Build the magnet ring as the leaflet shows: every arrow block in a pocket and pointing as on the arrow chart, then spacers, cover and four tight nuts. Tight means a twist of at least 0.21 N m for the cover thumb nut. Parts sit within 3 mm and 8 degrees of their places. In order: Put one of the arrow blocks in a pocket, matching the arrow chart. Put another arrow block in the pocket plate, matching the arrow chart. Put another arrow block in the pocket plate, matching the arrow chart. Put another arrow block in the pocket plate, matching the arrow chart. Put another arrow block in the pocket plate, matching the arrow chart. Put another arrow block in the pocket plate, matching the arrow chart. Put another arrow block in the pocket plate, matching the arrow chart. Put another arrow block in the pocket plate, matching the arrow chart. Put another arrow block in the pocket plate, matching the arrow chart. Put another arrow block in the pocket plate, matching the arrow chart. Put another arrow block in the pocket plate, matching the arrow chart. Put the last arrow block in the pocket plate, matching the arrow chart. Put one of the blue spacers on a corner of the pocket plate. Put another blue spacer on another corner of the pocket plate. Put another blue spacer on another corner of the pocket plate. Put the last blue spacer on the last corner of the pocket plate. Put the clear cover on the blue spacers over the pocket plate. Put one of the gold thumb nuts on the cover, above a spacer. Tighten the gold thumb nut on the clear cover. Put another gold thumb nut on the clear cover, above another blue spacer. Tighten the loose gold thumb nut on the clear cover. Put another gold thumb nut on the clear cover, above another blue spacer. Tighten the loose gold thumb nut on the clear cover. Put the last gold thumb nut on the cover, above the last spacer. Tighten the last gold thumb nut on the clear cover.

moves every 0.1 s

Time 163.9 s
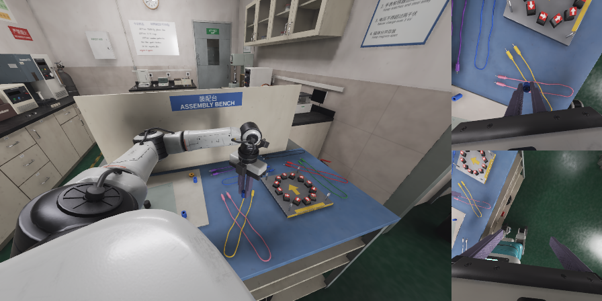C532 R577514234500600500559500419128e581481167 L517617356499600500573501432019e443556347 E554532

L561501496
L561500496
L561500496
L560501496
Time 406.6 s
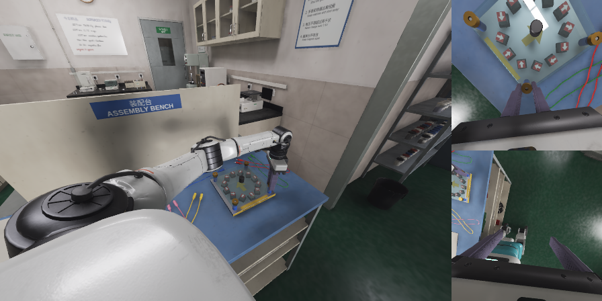C532 R577514234500600500559500419128e581482167 L552630379500600500503500600027e485561343 E554532

L500500499500538501500
L500500499500553501500
L500500499500557500500
L500500499500557500500
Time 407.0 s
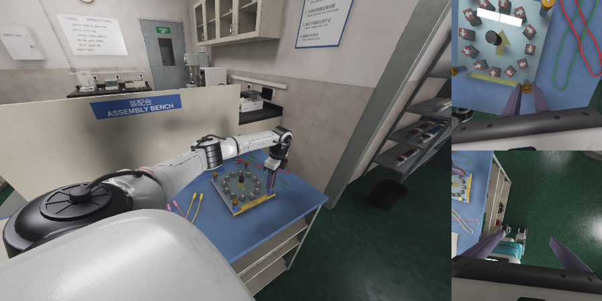C532 R577514234500600500559500419128e581482167 L552630379500600500572500569027e485560343 E554532

L500500499500557500500
L500500499500557500500
L500500499500557500500
L500500499500557500500
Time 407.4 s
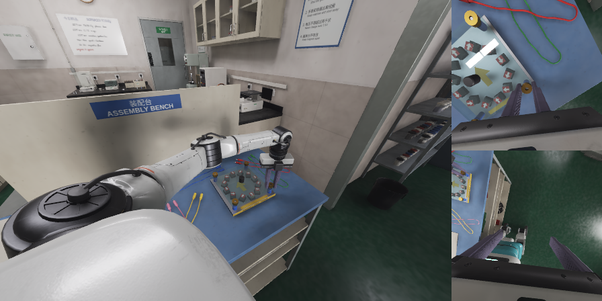C532 R577514234500600500559500419128e581482167 L552630379500600500600500490027e485559344 E554532

L500500499500557500500
L500500499500556500500
L500500499500556501500
L500500499500557501500
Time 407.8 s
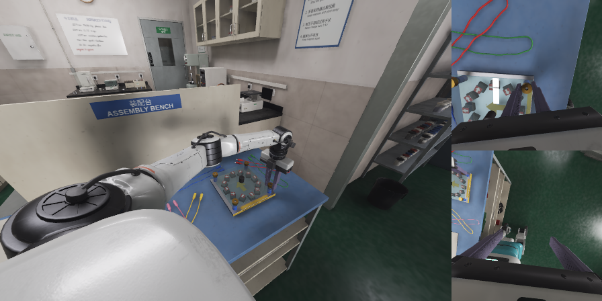C532 R577514234500600500559500419128e581482167 L552630379500600500558500418027e485558344 E554532

L500500499500557500500
L500500499500557500500
L500500499500557500500
L500500499500556500500
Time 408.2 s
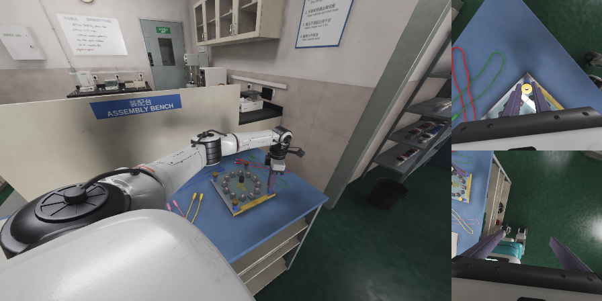C532 R577514234500600500559500419128e581482167 L552630379500600500475500403027e485557344 E554532

L500500499500556500500
L500500499500556500500
L500500499500556500500
L500500499500557500500
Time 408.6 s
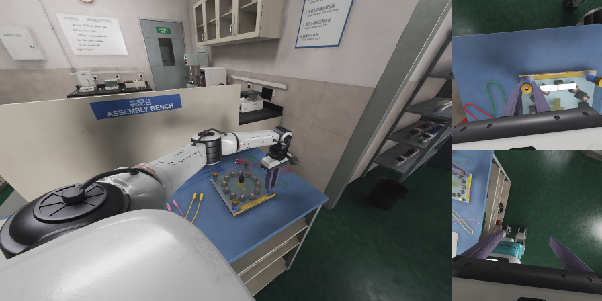C532 R577514234500600500559500419128e581482167 L552630379500600500410500456027e485556344 E554532

L500500499500557500500
L500500499500556500500
L500500499500556500500
L500500499500556500500
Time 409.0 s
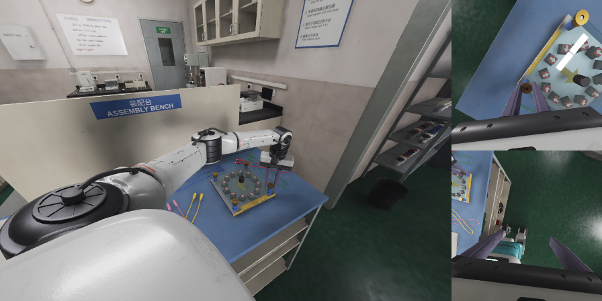C532 R577514234500600500559500419128e581482167 L552630379500600500408500539027e485555345 E554532

L500500499500556500500
L500500499500542500500
L500500499500519500500
hold
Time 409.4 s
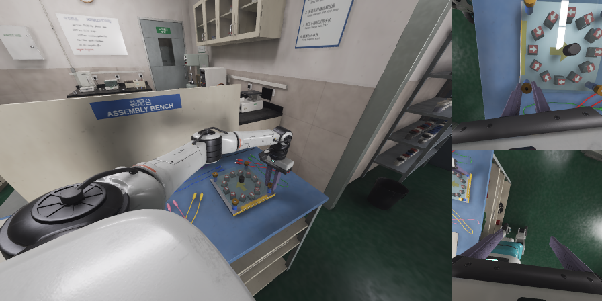C532 R577514234500600500559500419128e581482167 L552630379500600500437500578027e485555345 E554532

hold
L500500499500499500514
L500500499500499500510
hold
hold
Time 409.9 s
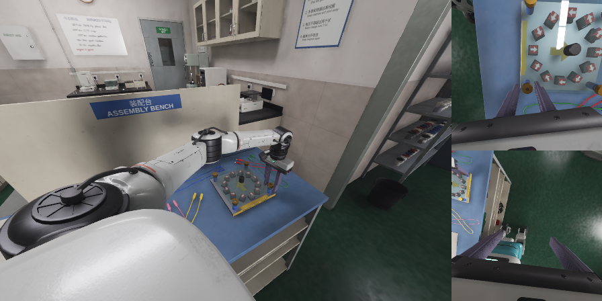C532 R577514234500600500559500419128e581482167 L552630378500600500437500578038e485555345 E554532

hold
hold
L500500501500495500500
L500500501500474500500
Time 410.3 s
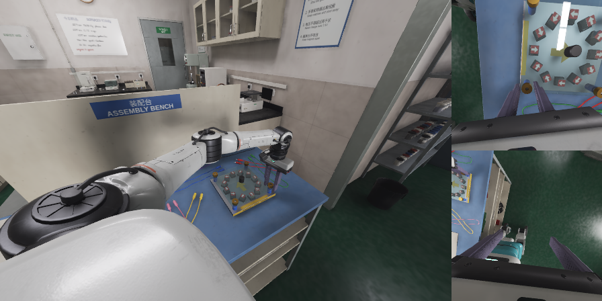C532 R577514234500600500559500419128e581482167 L552630378500600500435500576037e485555345 E554532

L500500500500453500500
L500500500500445500500
L500500500500444500500
L500500499500444500500
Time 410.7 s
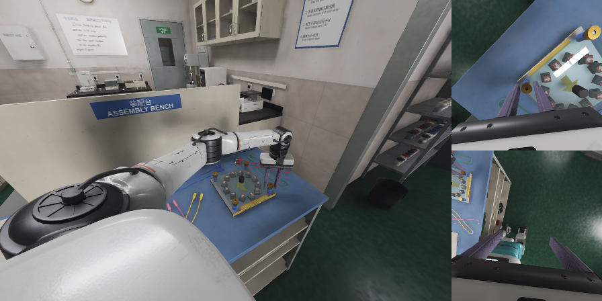C532 R577514234500600500559500419128e581482167 L552630379500600500400500497037e485555345 E554532

L500500499500444500500
L500500500500444500500
L500500501500444500500
L500500500500443500500e500505499
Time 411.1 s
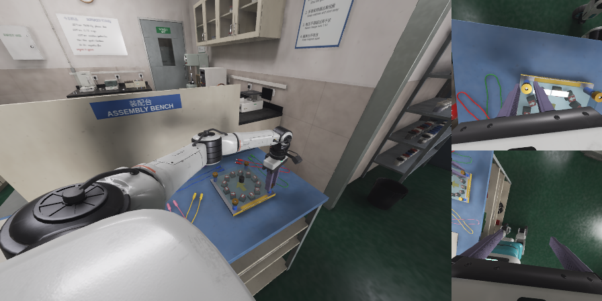C532 R577514234500600500559500419128e581482167 L552630379500600500437500422037e485556344 E554532

L500499500500443500500
L500500500501444500500
L500500500501444500500
L500500500500444499500
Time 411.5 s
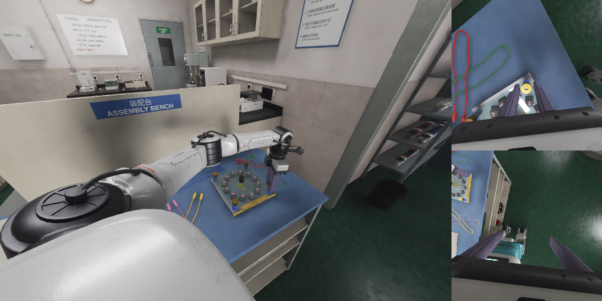C532 R577514234500600500559500419128e581482167 L552630378500600500518500402037e485557344 E554532

L500500500500444499500
L500500500500444500500
L500500500500444500500
L500500500500444500500
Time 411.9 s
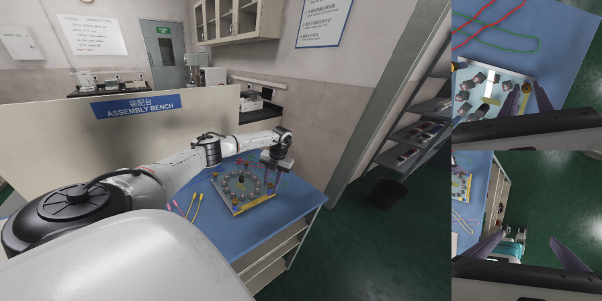C532 R577514234500600500559500419128e581482167 L552630378500600500580500440037e485558344 E554532

L500500500500444500500
L500500500500443500500
L500500500500443500500
L500500500500444500500
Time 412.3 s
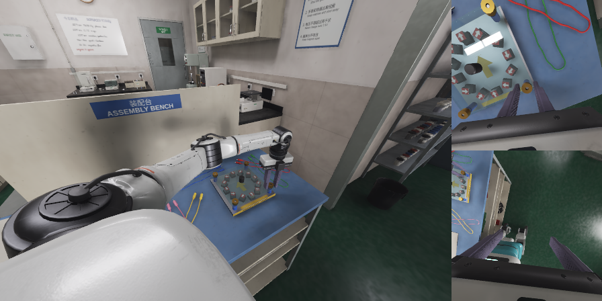C532 R577514234500600500559500419128e581482167 L552630379500600500594500533037e485559344 E554532

L500499500500444500500
L500500500500444500500
L500500499500444500500
L500500500500444500500
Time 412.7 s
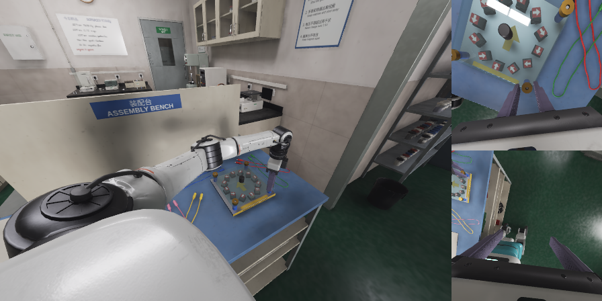C532 R577514234500600500559500419128e581482167 L552630378500600500537500593037e485561343 E554532

L500500500500449500463
L500500500500470500500
L500500500500490500500
hold
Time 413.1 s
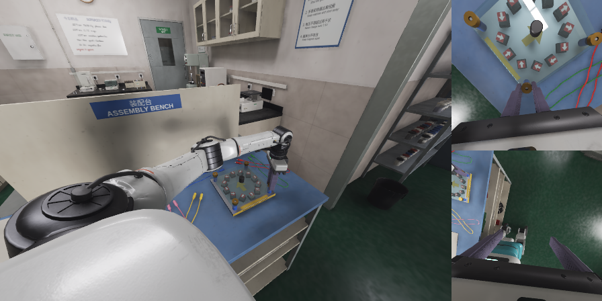C532 R577514234500600500559500419128e581482167 L552630379500600501500499600027e485561343 E554532

hold
hold
L500500499499506500500
L500500499499527500500
L500500499500547500500
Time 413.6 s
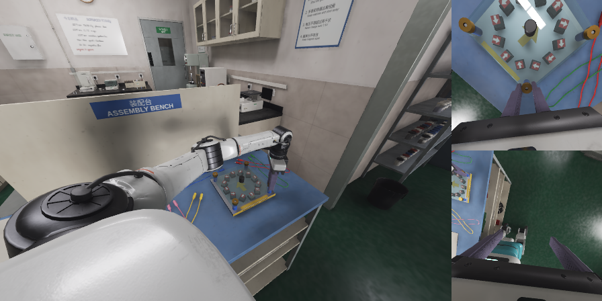C532 R577514234500600500559500419128e581482167 L552630379500600500517500598027e485561343 E554532

L500500499500555500500
L500500499500557500500
L500500499500557500500
L500500499500557500500
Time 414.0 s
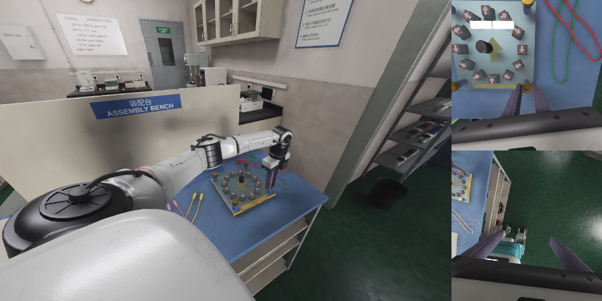C532 R577514234500600500559500419128e581482167 L552630379500600500585500552027e485560344 E554532

L500500499500557500500
L500500499500557500500
L500500499500557500500
L500500499500557500500
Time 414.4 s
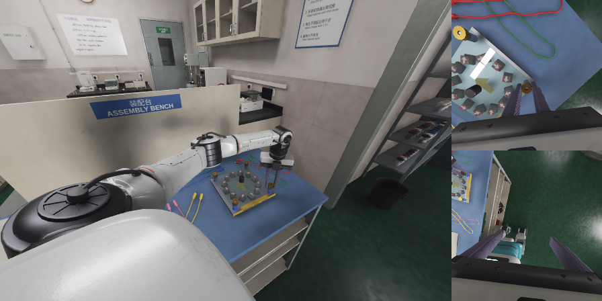C532 R577514234500600500559500419128e581482167 L552630379500600500598500480027e485558344 E554532

L500500499500557500500
L500500499500557500500
L500500499500557500500
L500500499500556500500
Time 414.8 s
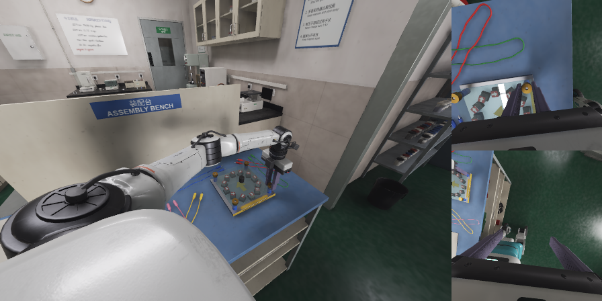C532 R577514234500600500559500419128e581482167 L552630379500600500538500408027e485557344 E554532

L500500499500556501500
L500500499500557501500
L500500499500557500500
L500500499500556500500
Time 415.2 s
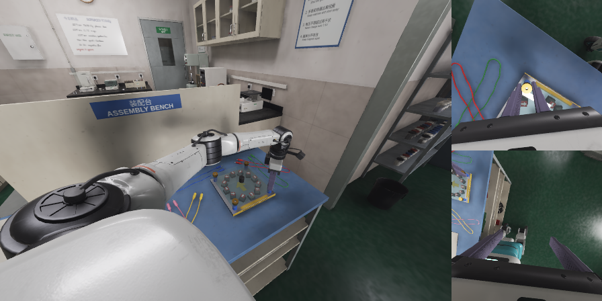C532 R577514234500600500559500419128e581482167 L552630379500600500455500411027e485556344 E554532

L500500499500556500500
L500500499500556500500
L500500499500557500500
L500500499500557500500
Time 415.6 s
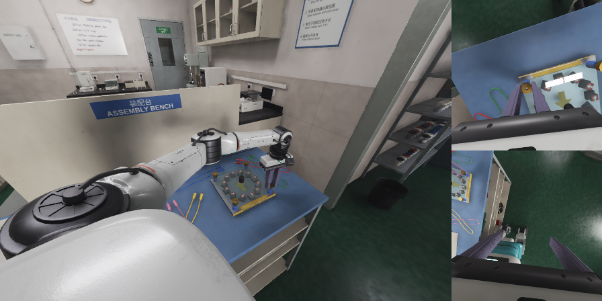C532 R577514234500600500559500419128e581482167 L552630379500600500403500476027e485555345 E554532

L500500499500556500500
L500500499500556500500
L500500499500556500500
L500500499500551500500
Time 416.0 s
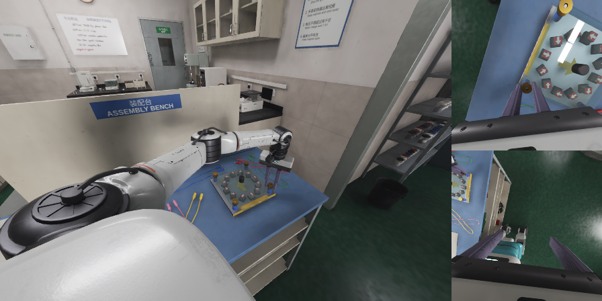C532 R577514234500600500559500419128e581482167 L552630379500600500418500558027e485555345 E554532

L500500499500531500500
hold
hold
L500500499500500500514
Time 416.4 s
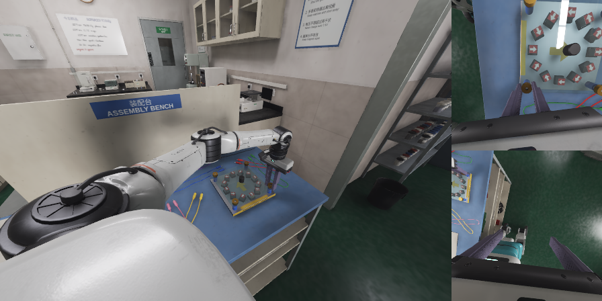C532 R577514234500600500559500419128e581482167 L552630379500600500437500578027e485555345 E554532

L500500499500500500511
hold
hold
L499500501500499500500
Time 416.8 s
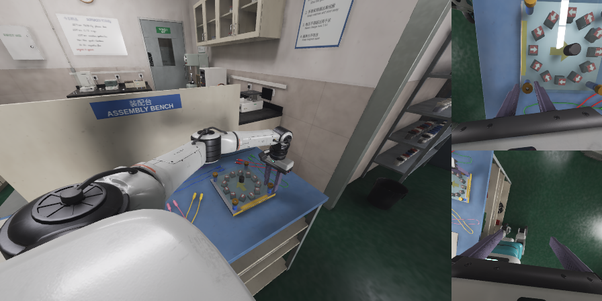C532 R577514234500600500559500419128e581482167 L552630378500600500437500578041e485555345 E554532

L500500501500484500500
L500500501500462500500
L500500500500448500500
L500500500500444500500
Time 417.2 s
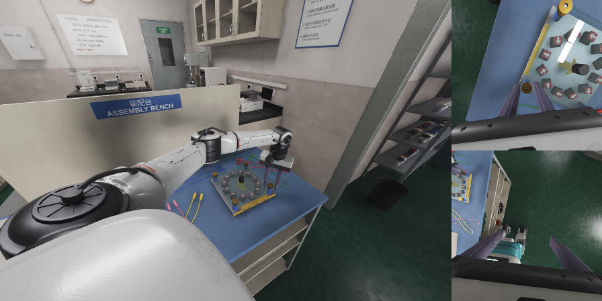C532 R577514234500600500559500419128e581482167 L552630379500600500408500539038e485555345 E554532

L500500500500444500500
L500500500500444500500
L500500500500444500500
L500500500500444500500
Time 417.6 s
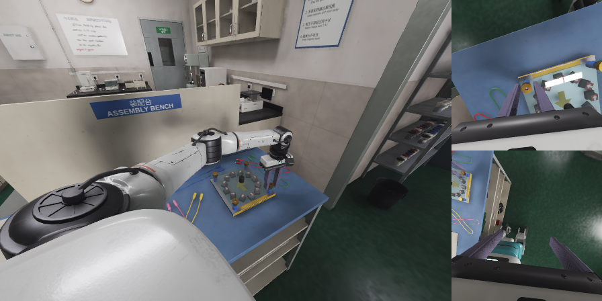C532 R577514234500600500559500419128e581482167 L552630379500600500410500456038e485556345 E554532

L500500500500444500500
L500500500500443499500
L500500500500443499500
L500500500500444500500e499506498
